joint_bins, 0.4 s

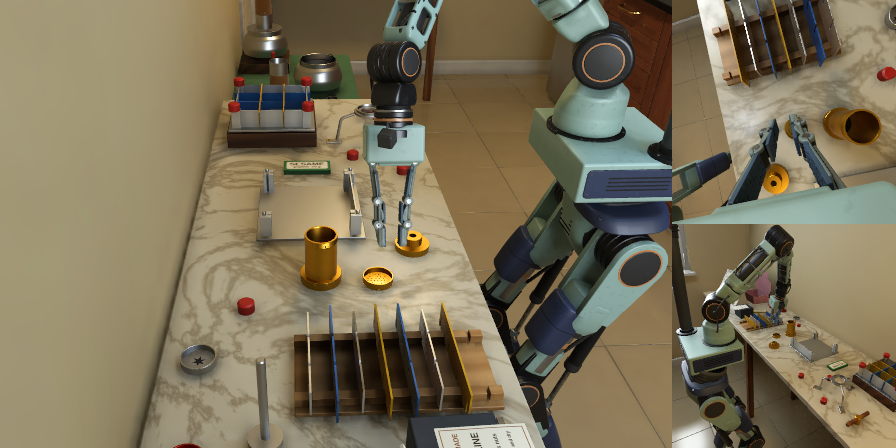R joints 21 41 52 115 -25 32 -48, 446 242 113, 0 34 -94, 100 0 0, 22. Torso joints 387. Base. Camera 611 1157 704, -6 -85 -53, -100 7 1

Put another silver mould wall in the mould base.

70 132 112 107 127 126 165 41 128 128 128 128
